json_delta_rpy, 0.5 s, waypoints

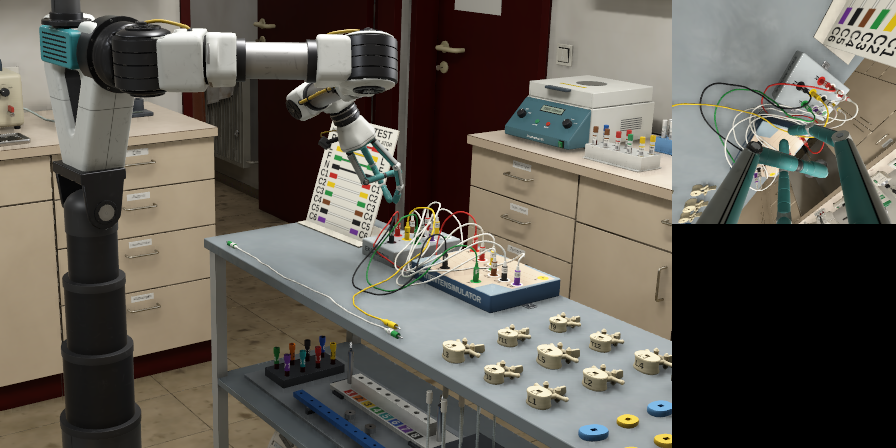R 630 -163 163, 43 -20 -88, 90 -4 44, 40, tips 0 53 154, 12 7 199, -11 7 199. Base. Camera -838 -1829 763, 60 75 -28, 79 -62 2

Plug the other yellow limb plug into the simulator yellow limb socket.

{"arm": {"position": {"x": -64.1, "y": -57.6, "z": -1.5}, "rotation": {"roll": 6.4, "pitch": 20.4, "yaw": 28.3}, "thumb": {"thumb_x": 0.0, "thumb_y": -0.1, "thumb_z": 0.1}, "index": {"index_x": 0.1, "index_y": -0.1, "index_z": -0.8}, "middle": {"middle_x": -0.2, "middle_y": 0.6, "middle_z": -0.4}}}
